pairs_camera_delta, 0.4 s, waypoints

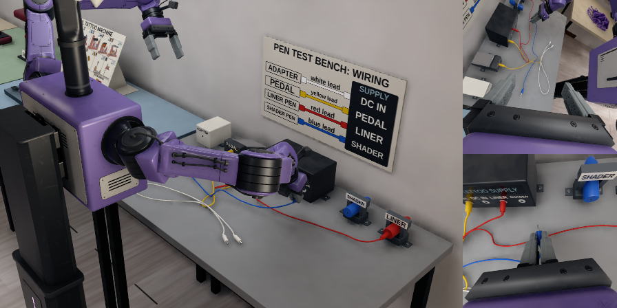R 194 126 1680, 30 54 79, 80 30 -51, 10. L -206 -322 1823, 35 93 -13, -65 14 -74, 94. Base. Camera 1023, 0 -87 -49

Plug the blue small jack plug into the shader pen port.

R: position x=+108 y=+45 z=-34 rotation rx=-0.5 ry=+8.7 rz=+4.7 grip=-10 | L: position x=+0 y=+0 z=+0 rotation rx=+0.1 ry=+0.0 rz=+0.0 | base forward=+0 left=+0 turn_left=+0.0
